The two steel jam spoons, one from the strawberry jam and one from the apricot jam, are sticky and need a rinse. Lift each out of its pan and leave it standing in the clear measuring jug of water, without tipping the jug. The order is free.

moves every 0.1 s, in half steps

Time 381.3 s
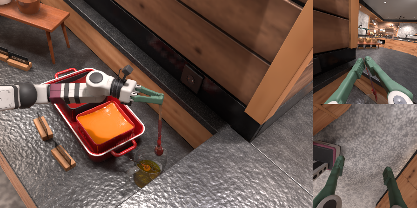C547 R467733172500600500495500400100e416685206 L533678420598497478478466408003e422695425

hold
hold
hold
hold
L500500500
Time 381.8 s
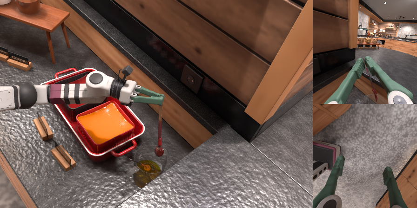C547 R468733172500600500495500400100e416685206 L533678420598497478478466408003e422695424

hold
hold
hold
hold
L499518497
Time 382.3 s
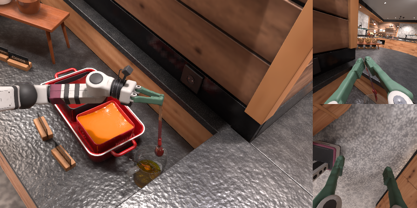C547 R468733172500600500495500400100e416685206 L533679420598497478478466408003e422695424

L499540497
L497560497498498499500
L498576495
L497586497
L498588499
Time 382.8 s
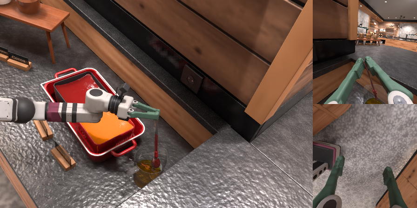C547 R467733172500600500495500400100e416685206 L533698419598496479479466409003e421704416

L500586500
L500580500
L500564500
L500548500
L500534500
